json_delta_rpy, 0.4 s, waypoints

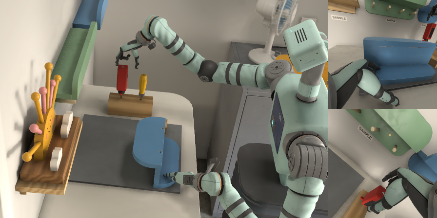R 641 -340 253, 1 7 -100, 100 -3 0, 45, tips 13 0 105, 13 79 105, 5 36 62. L 384 27 32, 15 -76 -64, -99 -17 -3, 56, tips 13 5 105, 12 -92 103, 5 -37 63. Base. Camera 479 1256 1174, 0 -82 -57, -99 -7 11

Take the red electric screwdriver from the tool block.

{"right": {"position": {"x": 20.4, "y": -32.2, "z": -5.0}, "rotation": {"roll": -4.9, "pitch": 0.6, "yaw": 4.4}, "grip": 0.55, "thumb": {"thumb_x": 0.0, "thumb_y": 0.2, "thumb_z": -0.1}, "index": {"index_x": 0.0, "index_y": 0.2, "index_z": 0.0}, "middle": {"middle_x": 0.0, "middle_y": 0.0, "middle_z": 0.1}}, "left": {"position": {"x": 1.0, "y": 0.6, "z": -5.5}, "rotation": {"roll": 0.0, "pitch": 1.6, "yaw": 0.1}, "grip": 0.69, "thumb": {"thumb_x": -0.2, "thumb_y": -0.4, "thumb_z": -0.1}, "index": {"index_x": -5.0, "index_y": -1.1, "index_z": -3.0}, "middle": {"middle_x": 0.0, "middle_y": 0.0, "middle_z": 0.1}}, "base": {"forward": 0.1, "left": 0.0, "turn_left": 0.0}}
